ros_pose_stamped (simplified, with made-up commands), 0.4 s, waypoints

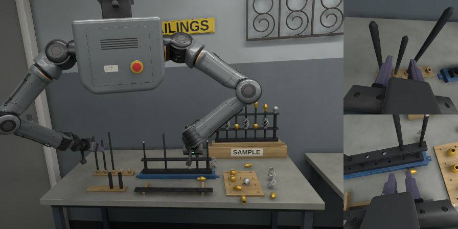R 142 -303 937, 70 -18 -70, -24 -97 0, 22. L 383 211 938, 76 -42 -50, -49 -87 0, 36. Base. Camera -1088 -66 1468, 97 -11 -24, -12 -99 -6
right_pose: {position: {x: 0.1422, y: -0.3033, z: 0.9373}, orientation: {x: 0.914, y: -0.114, z: 0.387, w: 0.048}}
right_gripper: {position: 0.0221}
left_pose: {position: {x: 0.3835, y: 0.2113, z: 0.9382}, orientation: {x: 0.837, y: -0.218, z: 0.485, w: 0.125}}
left_gripper: {position: 0.0357}
base: {forward: 0.0000, left: 0.0000, turn_left: 0.000}

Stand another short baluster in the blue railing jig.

right_pose: {position: {x: 0.1423, y: -0.3033, z: 0.9373}, orientation: {x: 0.914, y: -0.113, z: 0.388, w: 0.048}}
left_pose: {position: {x: 0.4120, y: 0.1968, z: 0.9082}, orientation: {x: 0.837, y: -0.219, z: 0.485, w: 0.125}}
base: {forward: -0.0001, left: 0.0001, turn_left: 0.000}
